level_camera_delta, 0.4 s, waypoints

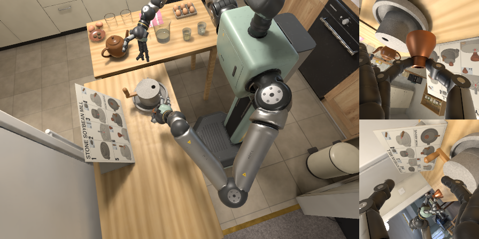R -290 809 759, -41 43 -80, 50 84 19, 80, tips 0 -52 145, 23 103 129, 0 46 147, -23 102 129. L -153 878 441, -49 69 53, -52 27 -81, 16, tips 0 18 145, 23 -88 140, 0 -16 146, -23 -77 145. Base. Camera 1065, -3 91 41, 100 4 0

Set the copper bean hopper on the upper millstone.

R524498474474506481495t500502500i500500499m500498500r500500499 L490476535531493485485t500490497i500499499m500516494r500500500 B500500500
